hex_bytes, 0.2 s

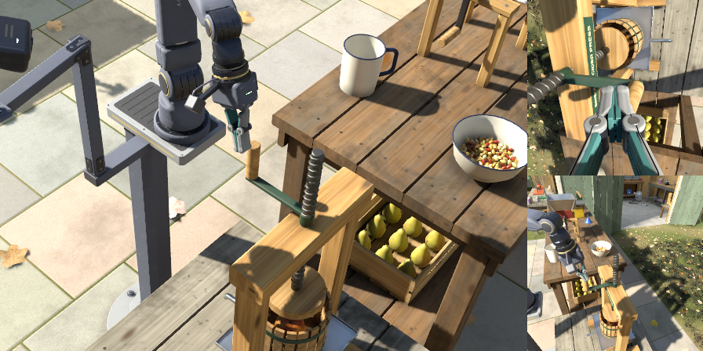R 22 950 998, 18 95 -26, -74 30 60, 0. Camera 2193, 5 72 69, 100 -6 0

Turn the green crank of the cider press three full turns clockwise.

80083B896800800800FD6
